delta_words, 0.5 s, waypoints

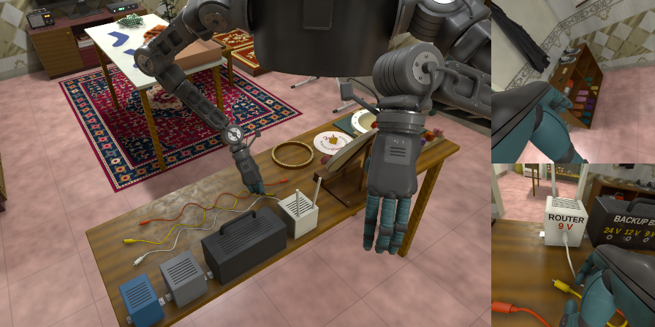R 13 865 903, 34 93 13, 16 8 -98, 15, tips 17 26 106, 17 68 108, 7 44 74, -10 40 66. L 178 427 375, 0 100 0, 26 0 96, 96, tips 15 12 123, 21 -106 124, 4 -106 125, -13 -107 122. Base. Camera 891, -4 64 77, 100 6 0

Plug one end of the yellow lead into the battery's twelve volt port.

R right 10 down 7 near 6 open 1t499499500i500500500m500500500r500500499 L right 0 B500500500
